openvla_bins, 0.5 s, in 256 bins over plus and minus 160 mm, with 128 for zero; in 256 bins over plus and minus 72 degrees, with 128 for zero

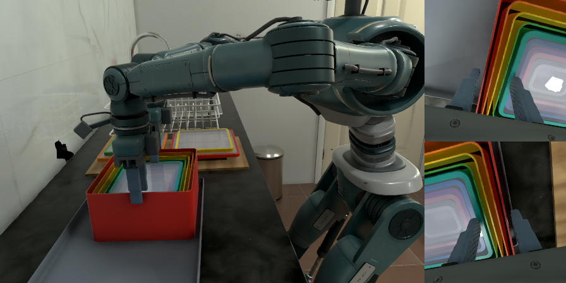R -139 29 858, 3 94 33, 0 -33 94, 43. L -140 94 670, 4 94 33, 0 -33 94, 42. Base. Camera 415, -3 -94 -33

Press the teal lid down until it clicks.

127 124 125 128 128 128 99 128 125 126 128 128 128 98 128 128 128
